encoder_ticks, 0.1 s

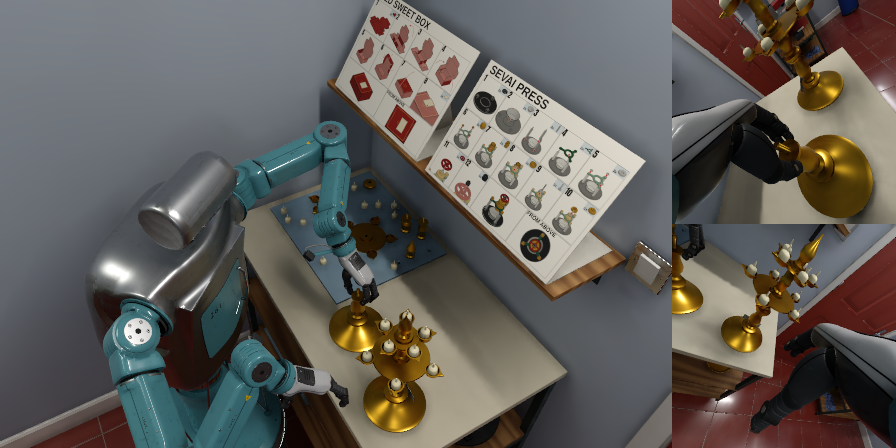R joints 66 45 -30 129 65 -102 34, 462 -194 248, 0 0 -100, 90 43 0, 96, tips 15 -12 123, 21 106 124, 4 106 125. L joints 112 58 -106 136 56 -64 68, 449 170 156, -1 1 -100, -94 34 1, 30, tips 16 -24 124, 24 -69 126, 7 -69 125. Torso joints 246. Base. Camera 697 -719 1347, -23 67 -71, 95 32 -1
2805,2560,1708,3520,2792,883,2439,96,15,-12,123,21,106,124,4,106,125,3319,2704,847,3591,2686,1317,2818,30,16,-24,124,24,-69,126,7,-69,125,246,0,0,2048

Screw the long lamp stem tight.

2806,2560,1709,3520,2793,881,2440,96,15,-12,123,21,106,124,4,106,125,3361,2746,799,3532,2852,1495,2449,15,17,-37,121,23,-61,124,7,-64,124,246,0,0,2048
